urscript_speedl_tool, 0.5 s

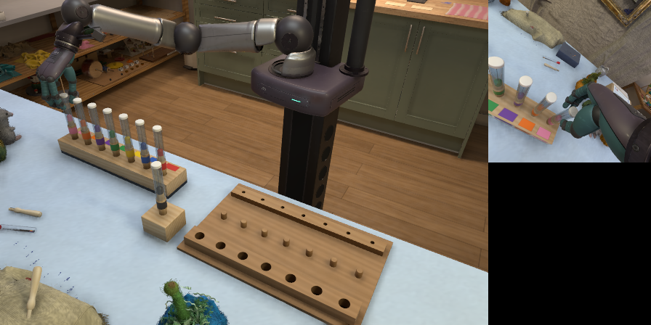R -477 505 972, 1 100 -2, -51 -1 -86, 22, tips 15 26 124, 25 62 126, 6 63 125, -10 43 56, -22 42 51. Base. Camera 666, 1 58 81, 100 -1 0

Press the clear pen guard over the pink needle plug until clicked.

speedl(in_tool([0.003, 0.000, -0.061, 0.02, -0.03, 0.00]), a=5)
rq_move(176)
set_thumb([0.000, 0.007, 0.000])
set_index([-0.002, -0.005, -0.002])
set_middle([0.000, 0.000, 0.000])
set_ring([0.001, -0.002, 0.013])
set_little([0.002, -0.005, 0.016])
set_base([0.000, 0.000, 0.000])
